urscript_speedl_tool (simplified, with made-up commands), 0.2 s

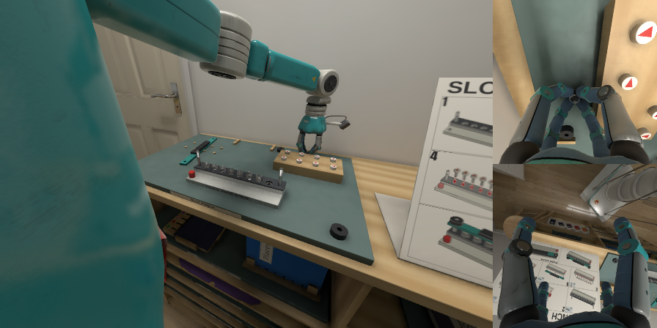R 348 -51 -52, 0 100 0, -57 0 82, 126, tips 0 -73 123, 72 0 123, 0 72 123, -72 0 123. L 210 230 518, 0 100 0, 34 0 -94, 10, tips 0 12 122, 12 0 122, 0 -12 122, -11 0 122. Base. Head 55 28. Camera 267, 0 47 88, 100 0 0

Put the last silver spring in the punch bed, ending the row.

right: speedl(in_tool([0.000, 0.000, 0.000, 0.00, 0.00, 0.00]), a=5)
right: rq_move(0)
right: set_thumb([0.000, 0.000, 0.000])
right: set_index([0.000, 0.000, 0.000])
right: set_middle([0.000, 0.000, 0.000])
right: set_ring([0.000, 0.000, 0.000])
left: speedl(in_tool([-0.002, 0.001, -0.158, 0.00, 0.00, 0.00]), a=5)
left: rq_move(255)
left: set_thumb([0.000, 0.000, 0.000])
left: set_index([0.000, 0.000, 0.000])
left: set_middle([0.000, -0.006, 0.002])
left: set_ring([0.000, 0.000, 0.000])
set_base([0.000, 0.000, 0.00])
set_head([0.00, 0.00])
